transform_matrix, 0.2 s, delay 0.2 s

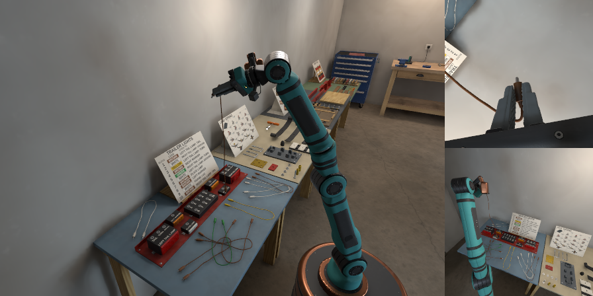R 749 -11 1575, 88 -23 -42, 47 60 64, 11. Base. Camera 760 895 1859, -3 -87 -49, -100 4 -1
matrix: -0.104 0.470 0.877 0.749 0.763 0.603 -0.233 -0.011 -0.638 0.645 -0.421 1.575; gripper: 0.011
base: 0.000 0.000 0.000

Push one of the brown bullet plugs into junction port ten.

matrix: -0.104 0.470 0.876 0.749 0.763 0.603 -0.233 -0.011 -0.638 0.644 -0.422 1.575; gripper: 0.000
